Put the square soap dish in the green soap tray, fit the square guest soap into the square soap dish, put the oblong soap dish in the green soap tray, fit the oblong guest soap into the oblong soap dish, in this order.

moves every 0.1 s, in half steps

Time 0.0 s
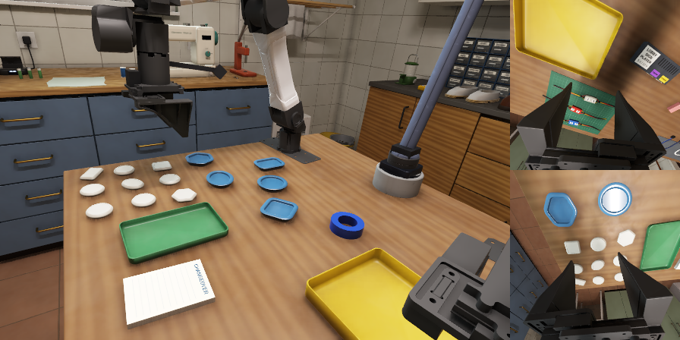C527 R464555400503600501561499421075 L553556281501600502560501420075

hold
R512506493500496500500
R531512481499492503500
R555522470500484504500
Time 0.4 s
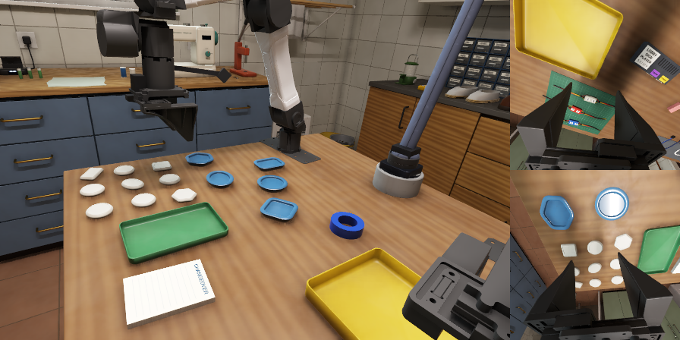C527 R468557398503600501564499423075 L553556281501600502560501420075

R576526457498478505500
R587530453498474505500
R587530455500474504500
R587530455500472504500
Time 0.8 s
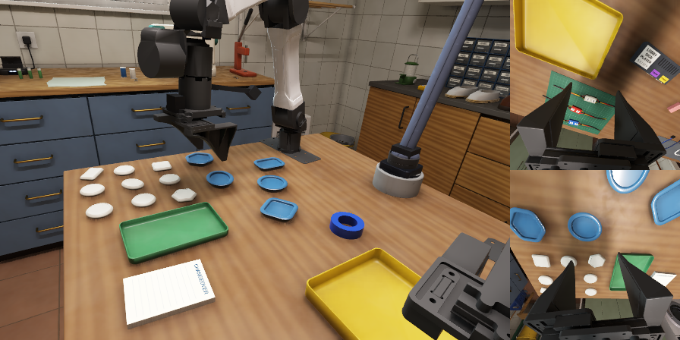C527 R483563390500600500576500435075 L553556281501600502560501420075

R587528453499472503500
R591528453499472503500
R590530456500472504500
R586528457500474504500
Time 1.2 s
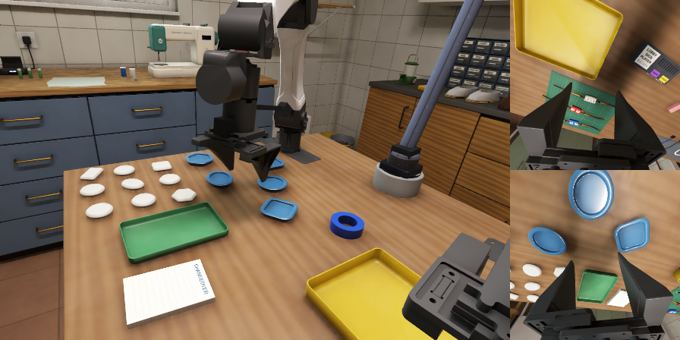C527 R502570379498600499589501454075 L553556281501600502560501420075

R579520456499478503500
R564516462499482503500
R548514470501488502500
R532508479501492502500
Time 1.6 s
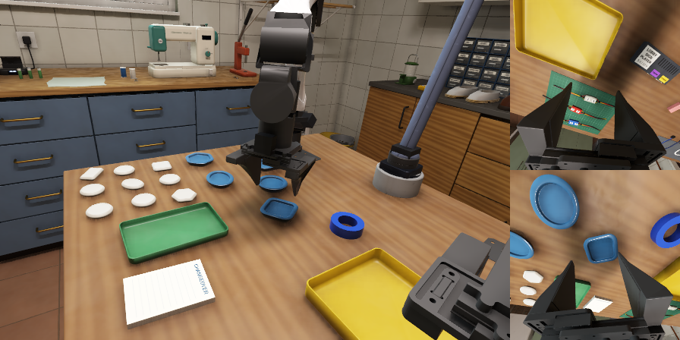C527 R514572373497600498593502464075 L553556281501600502560501420075

R520504486
R512502491499498503500
hold
R502502495
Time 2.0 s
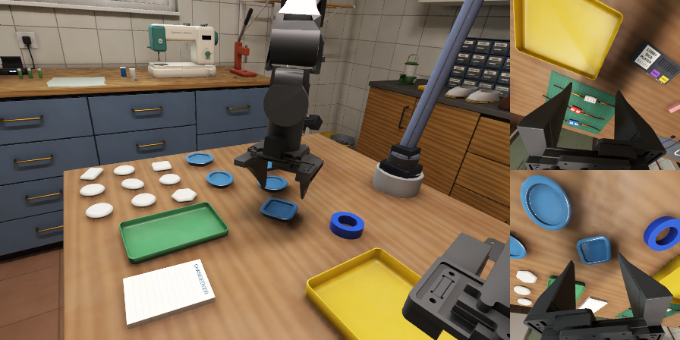C527 R517573372497600498594502465075 L553556281501600502560501420075

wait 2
R498504494
R493518494500500500500
R492532490
R491540493
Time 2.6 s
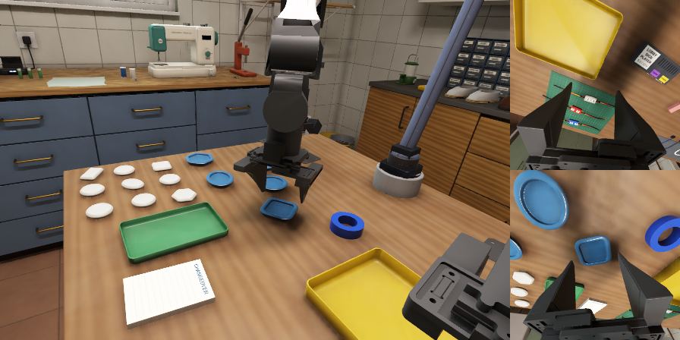C527 R516575370497600498594502465075 L553556281501600502560501420075

R493540498500500500500
R496532501
R498522501
R498516501
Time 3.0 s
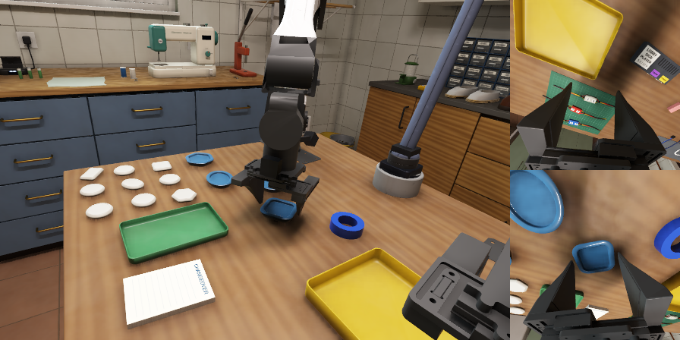C527 R515581370497600498594502465075 L553556281501600502560501420075

R498512501502500499460
R499510503502500499460
R498508501500500500460
R496508501499500498490
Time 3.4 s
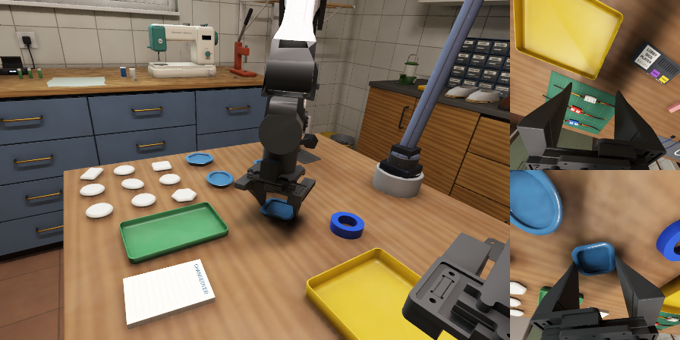C527 R515582370497600498594502465063 L553556281501600502560501420075

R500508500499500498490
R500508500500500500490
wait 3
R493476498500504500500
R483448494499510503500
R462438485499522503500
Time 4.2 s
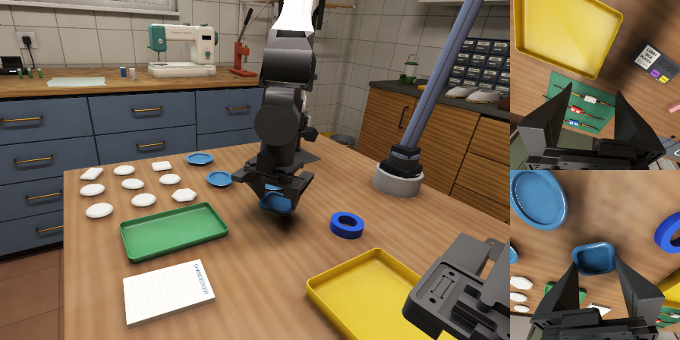C527 R513577370496600499592503461063 L553556281501600502560501420075

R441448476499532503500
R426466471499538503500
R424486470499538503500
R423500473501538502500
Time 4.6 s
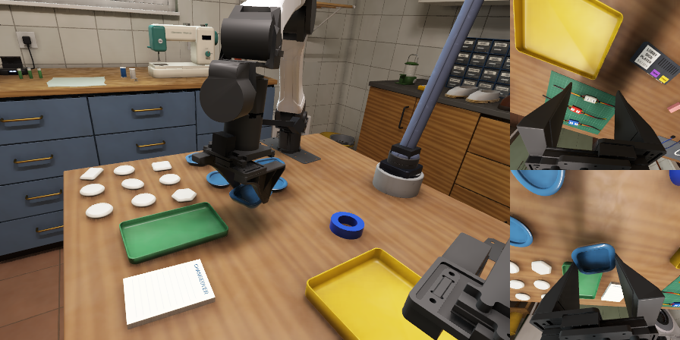C527 R500571364495600499580504440063 L553556281501600502560501420075

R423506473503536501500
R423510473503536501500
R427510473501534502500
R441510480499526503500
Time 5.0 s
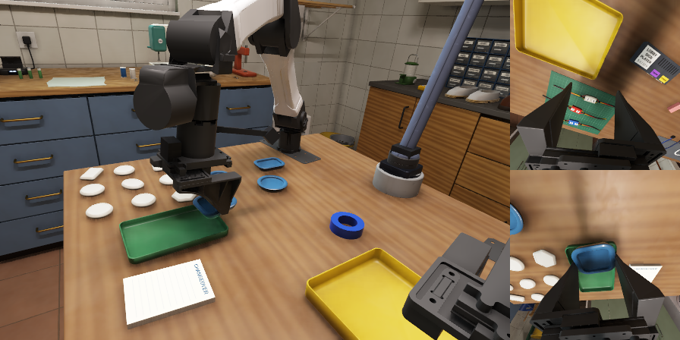C527 R486573358495600502563505423063 L553556281501600502560501420075

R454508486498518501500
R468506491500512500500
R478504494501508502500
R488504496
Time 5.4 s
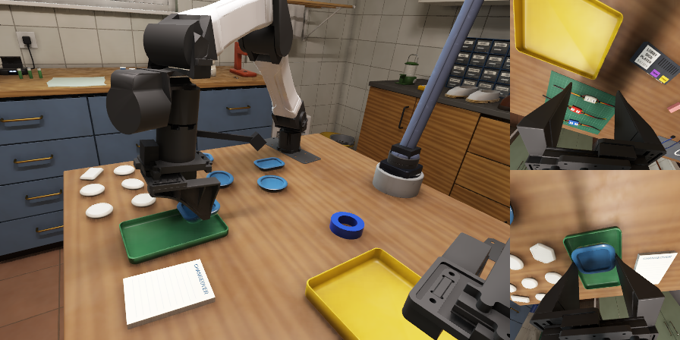C527 R480574357494600502558505418063 L553556281501600502560501420075

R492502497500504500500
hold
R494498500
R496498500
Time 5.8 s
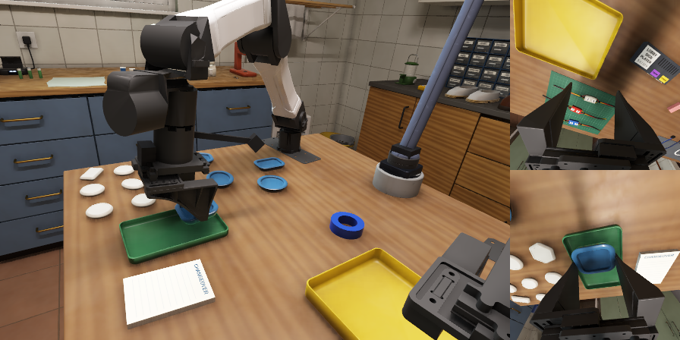C527 R480574356494600502557505418063 L553556281501600502560501420075

hold
hold
hold
R499504498498500505500
R500510494495500509500
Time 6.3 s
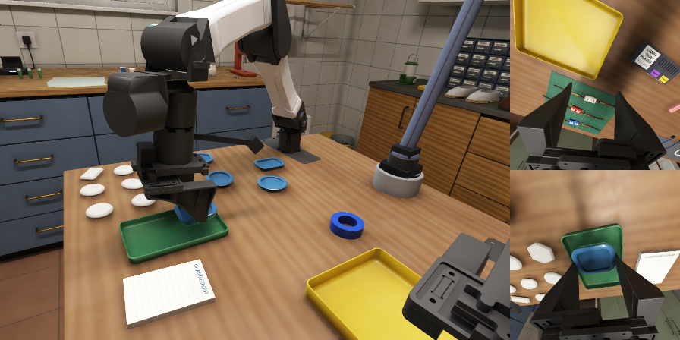C527 R480575356492600501557505418063 L553556281501600502560501420075

R499512496495500510500
R499506496494500511500
R500500496492498512500
R501500497492498512500
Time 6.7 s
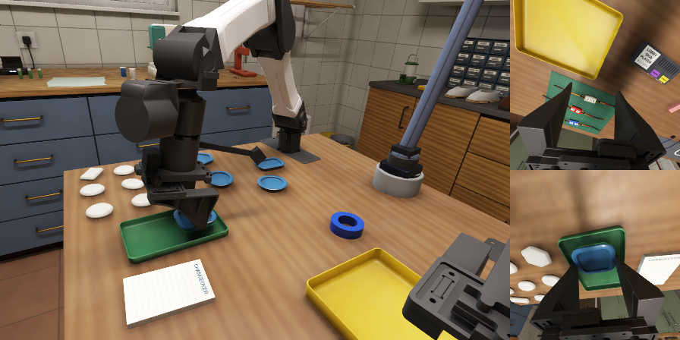C527 R479579355486599498557506418063 L553556281501600502560501420075

R500504496492500512500
R499510498495500509500
R497514499498500505500
R498514501
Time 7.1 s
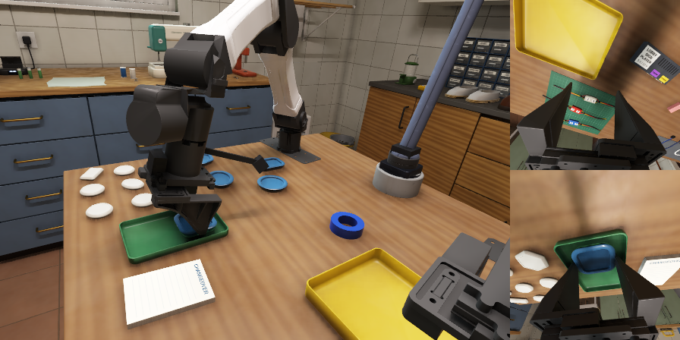C527 R479582355482598496557507418063 L553556281501600502560501420075

R500510500
R502510499501500502500
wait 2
R500510500500500500510
R500510500501500502509
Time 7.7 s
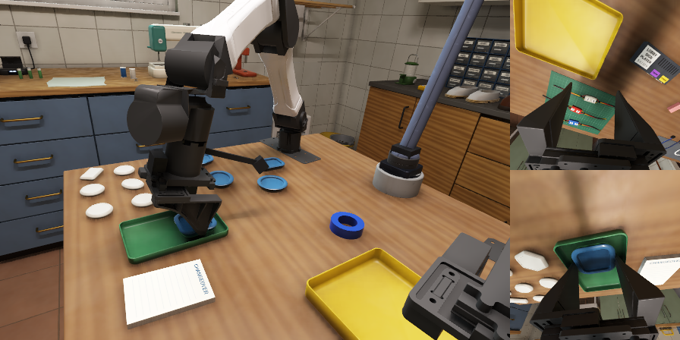C527 R479582355481598495557507418072 L553556281501600502560501420075

hold
hold
R497490503500502500500
R491456510
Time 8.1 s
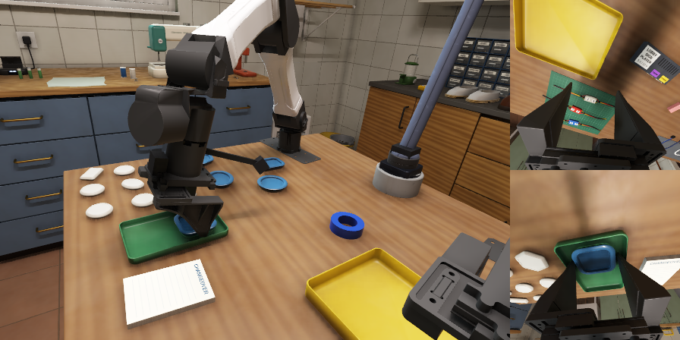C527 R479581356482598496556507418072 L553556281501600502560501420075

R484434530498502501500
R466432561494502502500
R453448587493504503490
R448472602494504502500
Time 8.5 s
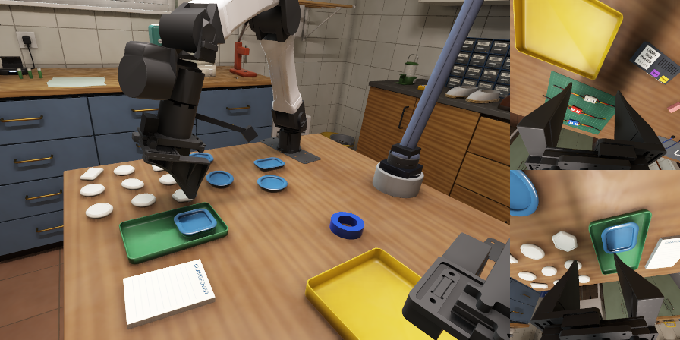C527 R472570369480598493554505416062 L553556281501600502560501420075

R451492605496504501500
R454502606
R455508604497502499500
R455510604496504500500
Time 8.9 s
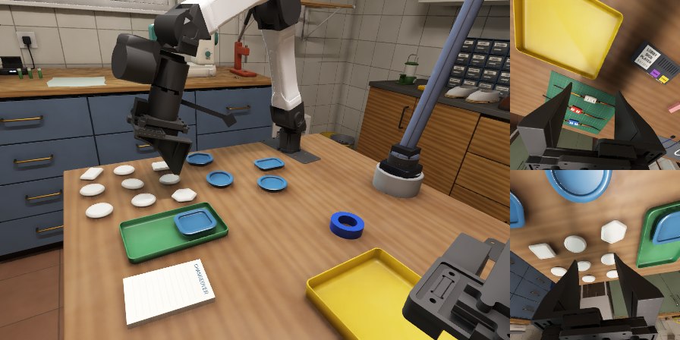C527 R462571389479598492552504415062 L553556281501600502560501420075

R455514599494504502500
R459514592
R464514577496502501500
R474512560
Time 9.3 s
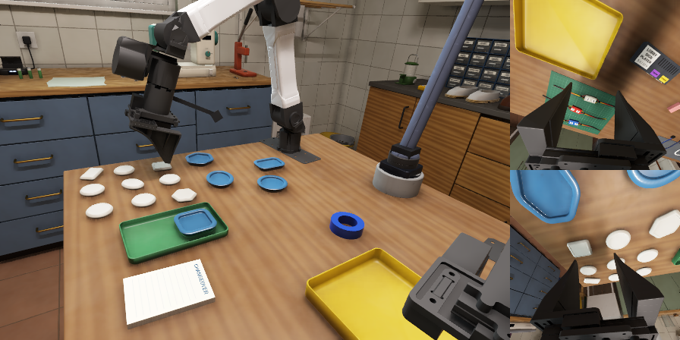C527 R454575406478597491550503413062 L553556281501600502560501420075

R484508541
R490504523
R494502511498500501500
R496500506
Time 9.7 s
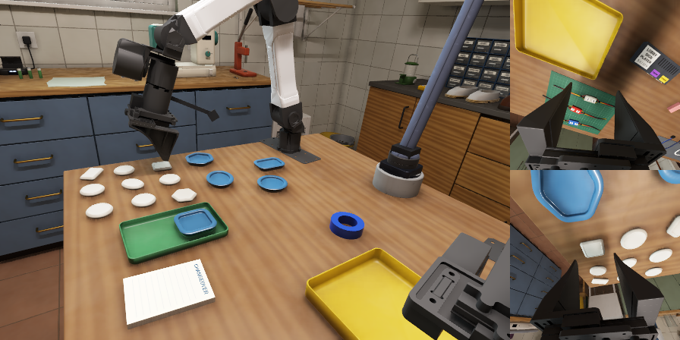C527 R452576411478597491550503413062 L553556281501600502560501420075

hold
hold
hold
R501514502
R500528504499500498500
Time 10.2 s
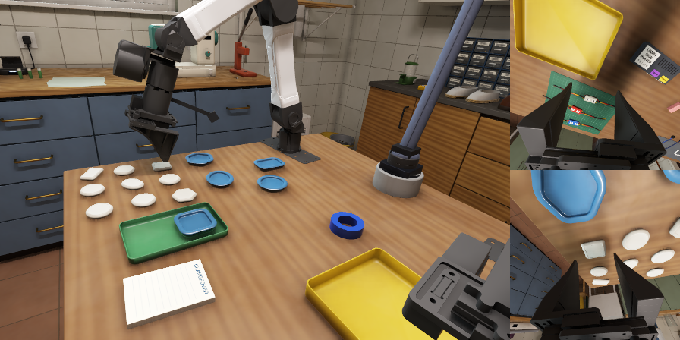C527 R452577411478597491549503413062 L553556281501600502560501420075

R501534504
R500532500
R500526500
R499520503
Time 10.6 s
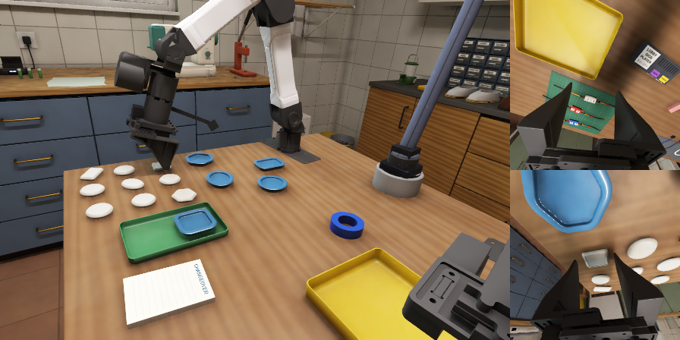C527 R452582412478597491549503413062 L553556281501600502560501420075

R502514499
R502512499499500498460
R501510502499500498460
R502510499500498500460
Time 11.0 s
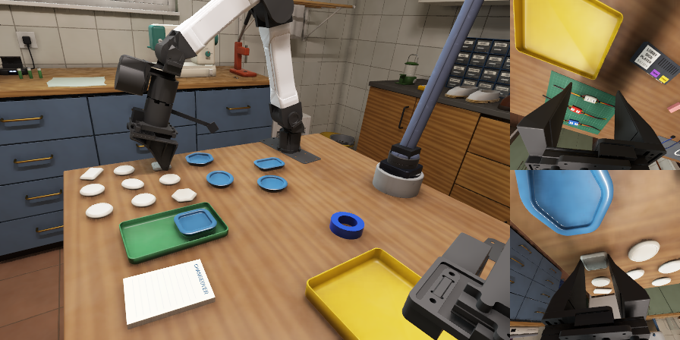C527 R452583411478597491550503413041 L553556281501600502560501420075

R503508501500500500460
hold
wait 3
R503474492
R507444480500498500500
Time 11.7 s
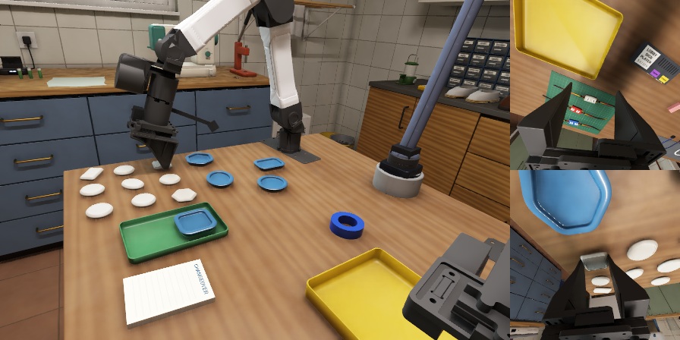C527 R452581411479597491550503413041 L553556281501600502560501420075

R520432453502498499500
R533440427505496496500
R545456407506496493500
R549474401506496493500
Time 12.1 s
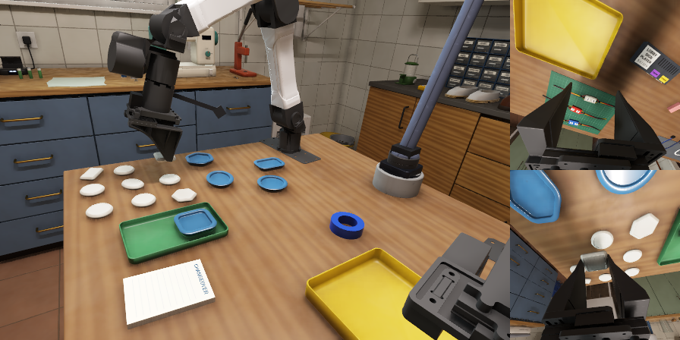C527 R459571396482598493552503415041 L553556281501600502560501420075

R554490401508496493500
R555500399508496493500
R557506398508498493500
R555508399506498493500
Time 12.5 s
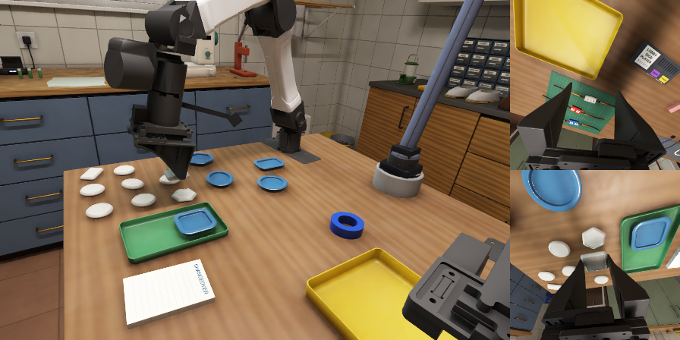C527 R470570376488599497554504416041 L553556281501600502560501420075

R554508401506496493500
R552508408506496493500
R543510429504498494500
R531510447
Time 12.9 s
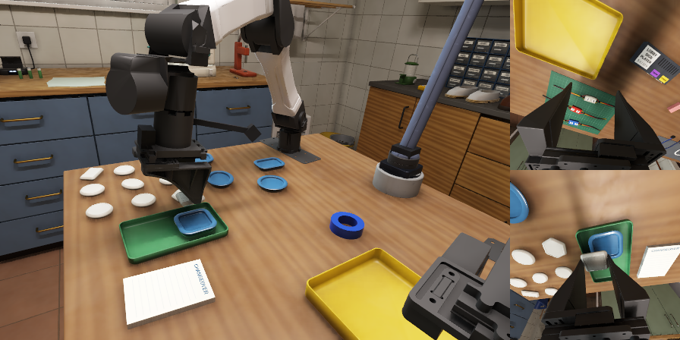C527 R479572360492600500556504418041 L553556281501600502560501420075

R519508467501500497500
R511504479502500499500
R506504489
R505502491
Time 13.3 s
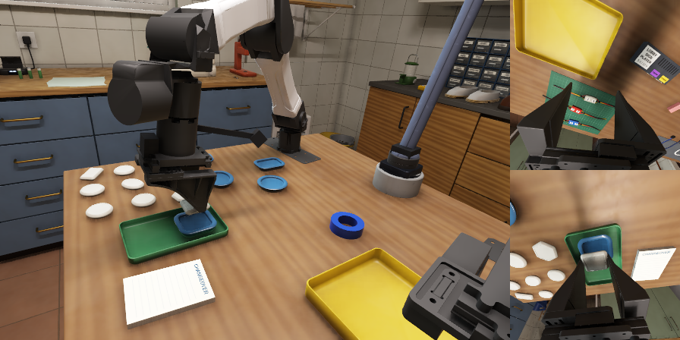C527 R480572357492600501556505418041 L553556281501600502560501420075

hold
hold
hold
R499512498502500495500
R497522499505500491500
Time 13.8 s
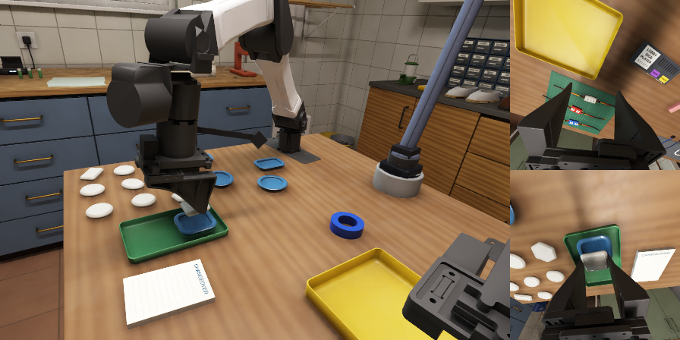C527 R480573356494600501556504418041 L553556281501600502560501420075

R499526498505500491500
R498524501506500493500
R496516500502500495500
R497510497499500498500
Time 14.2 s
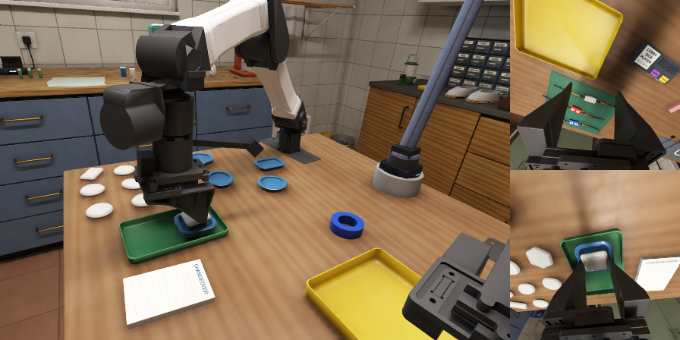C527 R480577356498600504557505418041 L553556281501600502560501420075

R497504499
hold
hold
R498502501497500499500
R496502501495500498500
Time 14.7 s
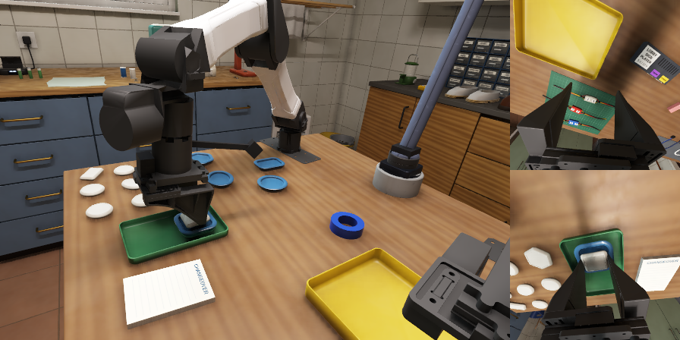C527 R480578356498600503557504418041 L553556281501600502560501420075

R496504501
R498502501496500500500
R497500499
R497500499497500499500
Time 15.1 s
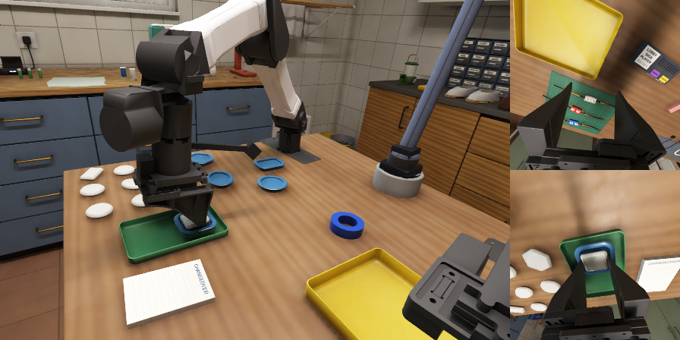C527 R480579356499600502557502418041 L553556281501600502560501420075

R497500499
hold
hold
R498496501
R500494500
R500494500
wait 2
R500492500500500500510
R500492500500500500506
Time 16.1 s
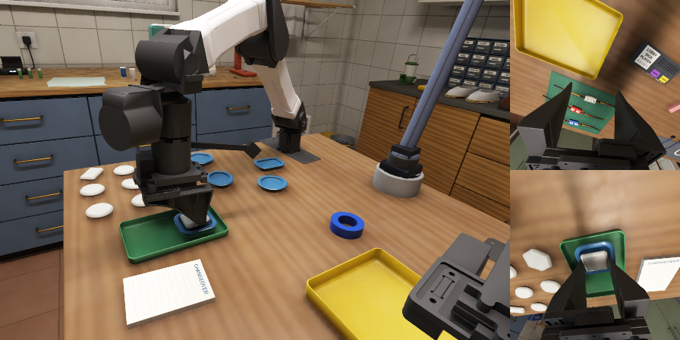C527 R480578356499600502557502418041 L553556281501600502560501420075

hold
hold
hold
hold
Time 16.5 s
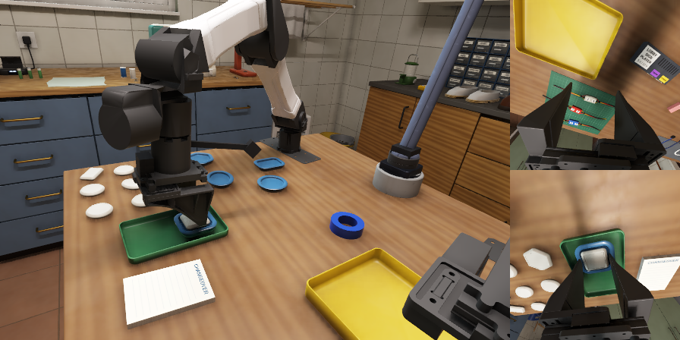C527 R480578356499600502557502418047 L553556281501600502560501420075

hold
hold
R502484506
R507462519499500498500
R519452538501500497500
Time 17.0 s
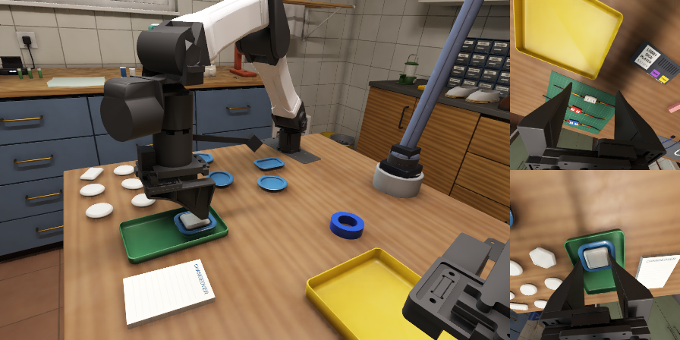C527 R481574358500600502557502418047 L553556281501600502560501420075

R532458558502502495500
R542472578503502492527
R549484590505502491500
R554492599507502491500
